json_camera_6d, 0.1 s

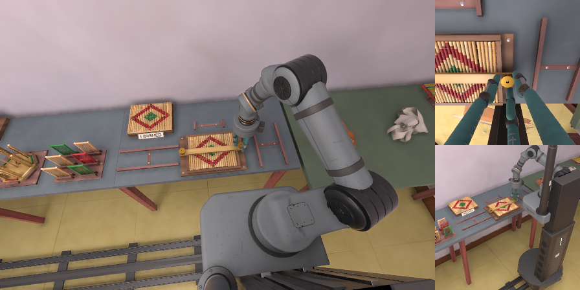R 110 -1 921, 0 49 87, 66 -65 37, 35. Base. Head -6 61. Camera 863, 0 -49 -87
{"arm": {"position": [0.110, -0.001, 0.921], "rotation": [-0.751, -0.577, 0.321, 0.660, -0.655, 0.368], "gripper": 0.035}, "base": [0.000, 0.000, 0.000], "head": [-0.108, 1.064]}

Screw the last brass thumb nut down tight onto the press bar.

{"arm": {"position": [0.109, -0.001, 0.921], "rotation": [-0.963, -0.237, 0.132, 0.271, -0.840, 0.470], "gripper": 0.035}, "base": [0.000, 0.000, 0.000], "head": [-0.109, 1.063]}
